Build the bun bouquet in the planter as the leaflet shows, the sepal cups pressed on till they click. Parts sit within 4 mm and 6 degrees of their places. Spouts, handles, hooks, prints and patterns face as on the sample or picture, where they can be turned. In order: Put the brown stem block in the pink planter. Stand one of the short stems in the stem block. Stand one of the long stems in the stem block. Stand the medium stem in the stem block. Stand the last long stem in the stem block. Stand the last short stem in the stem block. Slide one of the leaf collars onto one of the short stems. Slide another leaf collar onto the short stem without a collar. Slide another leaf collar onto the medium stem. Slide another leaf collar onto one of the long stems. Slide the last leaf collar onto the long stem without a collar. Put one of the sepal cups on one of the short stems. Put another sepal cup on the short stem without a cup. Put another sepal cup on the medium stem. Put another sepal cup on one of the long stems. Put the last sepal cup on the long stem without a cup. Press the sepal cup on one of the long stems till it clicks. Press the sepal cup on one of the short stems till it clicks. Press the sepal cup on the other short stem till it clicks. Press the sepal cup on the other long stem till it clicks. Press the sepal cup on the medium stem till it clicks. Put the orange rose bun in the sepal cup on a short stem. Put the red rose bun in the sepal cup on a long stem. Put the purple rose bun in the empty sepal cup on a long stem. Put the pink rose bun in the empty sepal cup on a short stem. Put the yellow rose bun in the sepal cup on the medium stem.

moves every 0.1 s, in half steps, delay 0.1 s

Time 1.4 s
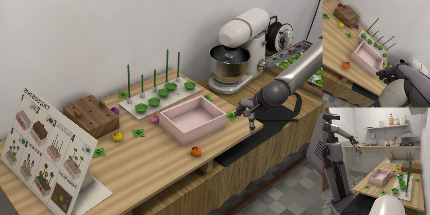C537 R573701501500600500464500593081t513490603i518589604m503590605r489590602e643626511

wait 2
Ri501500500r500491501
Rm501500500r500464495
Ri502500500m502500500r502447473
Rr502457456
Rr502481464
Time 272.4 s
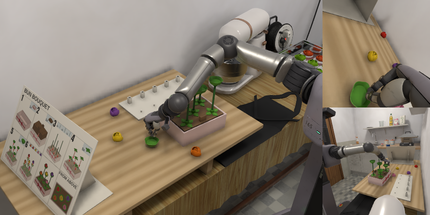C537 R497750542500600501412500548000t512531604i515540605m506536559r492535552e566675581

Rm500500499
Ri500502500
Rt500495501i500508502m499500506
Rt499479502i500527504m499503524r500499501
Rt499469501i502539501m499529542r500499502
Rt501464498i504539499m499548538r500499503
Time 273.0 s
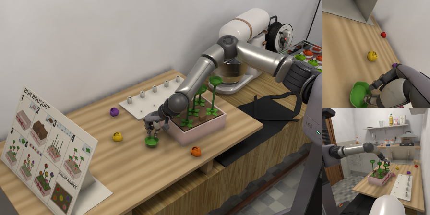C537 R497750542500600501412500548025t511514607i515563609m504541585r492534553e566675581

Ri505523497
Rt501485496i503513497m502525504
Rt500494498i502509497m501513499
Rm501508500
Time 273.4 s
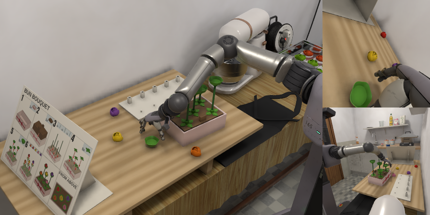C537 R497750542500600501412500548081t513489603i520586605m505585605r492533555e566675581

Ri500504499
R498496494500498500500t500508501i500496500m500495500
R487492483500494500500t500508502m500495500
R470486467498486500500i500495500m500496499
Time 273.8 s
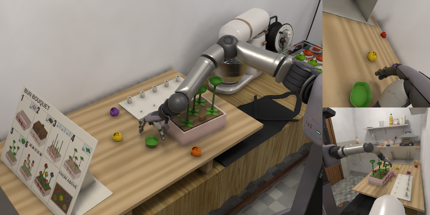C537 R496749541500600501412500547078t512494604i520583605m505585605r492534555e566675580

R449480444498478500500t500505501i500499500m500499500
R439476433500474502500t500508501i500498501m500497500r500500499
R445476435500476502500t500501500i500499500m500498500r500501500
R460480452500482502500t500498500m500498500
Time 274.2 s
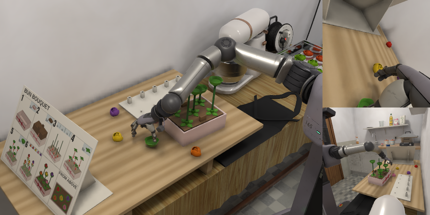C537 R488746532500600500407500536069t512501605i520581606m505582605r492534555e562674572

R477488473r500500501
Ri500501500
hold
hold
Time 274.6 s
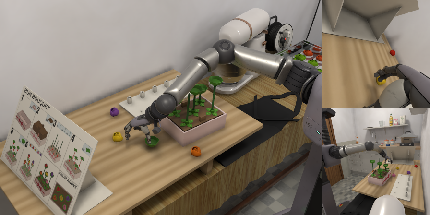C537 R485745529500600500405500532073t512497605i520582605m505582605r492534556e561674569

hold
hold
B501505494
B503516483
B506529468
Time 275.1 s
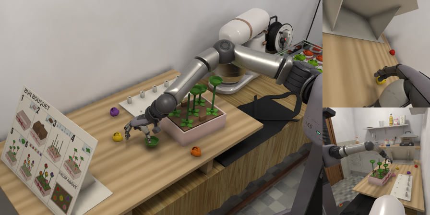C537 R485746531500600500406500534072t512497605i520582605m505582605r492534556e562674568

B509541456
R504496494 B512550446
Re502508506 B514557438
B516561431
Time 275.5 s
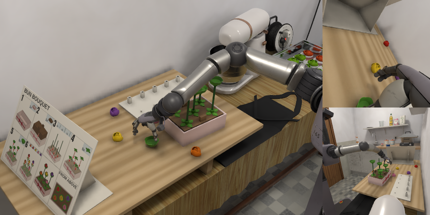C537 R494745536500600500412500548072t512497605i520582605m505582605r492534556e575674562

B517564429
B516563429
B515561432
B514555438
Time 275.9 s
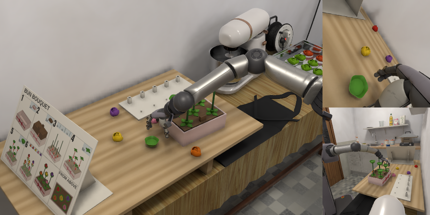C537 R506745542500600500424500565072t512497605i520582605m505582605r492534556e591675552

B512548447
B509538458
B506527470
B503514484
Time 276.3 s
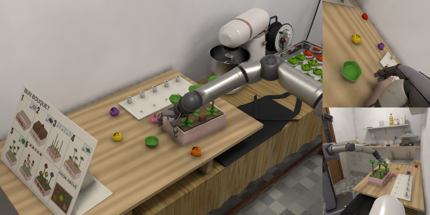C537 R513745545500600500433500574072t512497605i520582605m505582605r492534556e599675543

hold
hold
hold
hold
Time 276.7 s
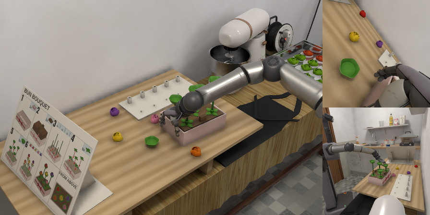C537 R514745546500600500434500575072t512497605i520582605m505582605r492534556e600675543

hold
hold
hold
R486504495500496500500
R466510492500490500500
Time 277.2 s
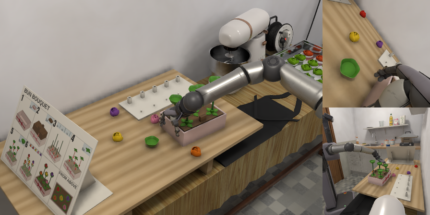C537 R514745546500600500434500575072t512497605i520582605m505582605r492534556e600675542

R435520485500482500500
R411526482500476500500
R413526482500476500500
R429522485500480500500
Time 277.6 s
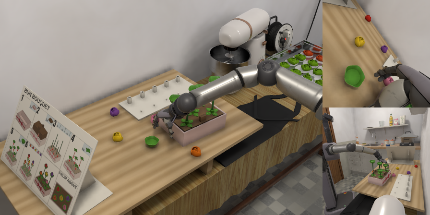C537 R504749544500600500427500568072t512497605i520582605m505582605r492534556e591679534

R456512490500486502500
hold
hold
hold
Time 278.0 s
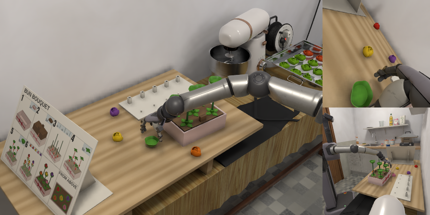C537 R496751543500600500422500562072t512497605i520582605m505582605r492534556e587683529

hold
R500506498502502500500t500502500i500496500m500496500
R500516498t500503500i500495500m500495500
R500528500i500495500m500495500
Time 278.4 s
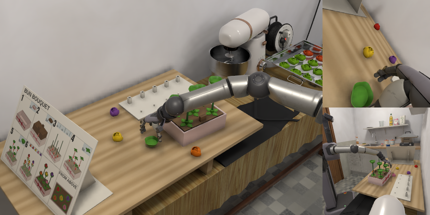C537 R496752542500600500422500563067t512499605i520579605m505579605r492534556e586684529

R500532500t500503499i500495500m500495500
R500532500i500495500m500495500
R502526498t500503500i500495500m500495500
Rt500505500i500495500m500495500
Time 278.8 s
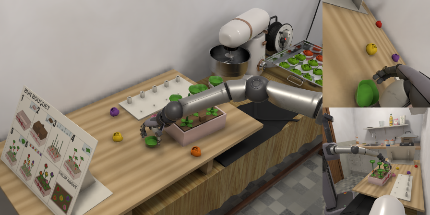C537 R496757543500600500422500563058t512502604i520573605m505573605r492534556e585687527

Rt500506500i500495500m500495500
R502500498i500495500m500495500
Rt500505500i500495500m500495500
Rt500501500i500495500m500495500
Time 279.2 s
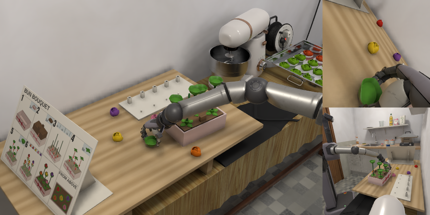C537 R496758543500600500422500563048t512507604i520567605m505567605r492534556e585687527

Rt500503500i500499500m500499500
Rt501508500i500498500m500498500r500500498
Rt501511499m500498499
Rt501510500i500497500m500497499r500500497
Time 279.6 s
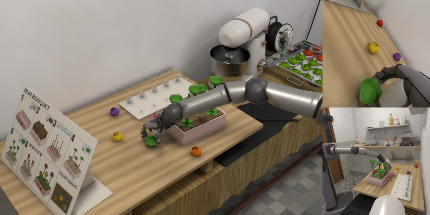C537 R496758543500600500422500563046t513508604i520567606m505567605r492534554e585687527

Rt500510500i499495500m500495499
Ri499494499m500494499r500500498
Rr500500498
hold
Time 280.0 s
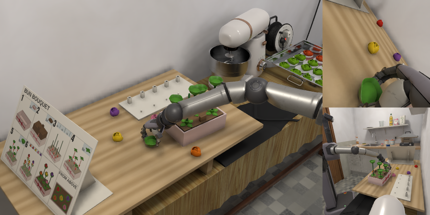C537 R496758543500600500422500563046t513509605i520566605m505567605r492534552e585687527

Rr500500498
R500490498
R500478498t500510499r500500498
R502456498500496500500e509478516
R506432500500488500500e521468531
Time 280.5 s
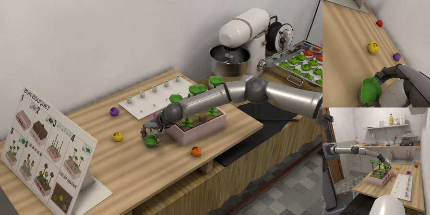C537 R496757543500600500422500563045t512509605i520566605m505567605r492534549e586686528

R512404505500478500500r500501499
R522380509500466500500
R533366514500460500500
R549362518500456500500r500501499
